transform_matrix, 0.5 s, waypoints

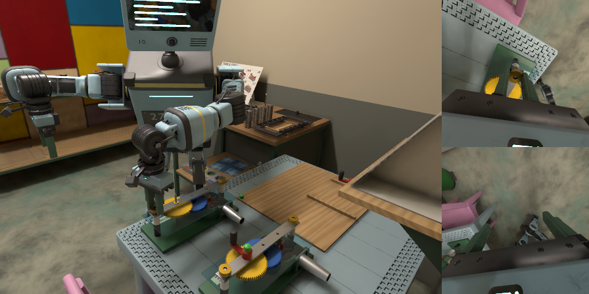R 393 -388 932, 1 0 -100, -81 -58 -1, 110. L 607 -22 836, 0 0 -100, -63 -78 0, 25. Base. Camera 1263 96 1308, -91 9 -40, 9 100 2
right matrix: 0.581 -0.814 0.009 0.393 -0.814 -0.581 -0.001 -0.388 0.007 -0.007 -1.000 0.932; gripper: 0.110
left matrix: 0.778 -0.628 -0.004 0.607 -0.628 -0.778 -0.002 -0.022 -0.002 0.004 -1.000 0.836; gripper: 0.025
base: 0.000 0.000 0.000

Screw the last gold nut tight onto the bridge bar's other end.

right matrix: 0.581 -0.814 0.009 0.393 -0.814 -0.581 -0.001 -0.388 0.006 -0.006 -1.000 0.932
left matrix: 1.000 -0.025 -0.002 0.608 -0.025 -1.000 -0.006 -0.023 -0.001 0.006 -1.000 0.835; gripper: 0.040
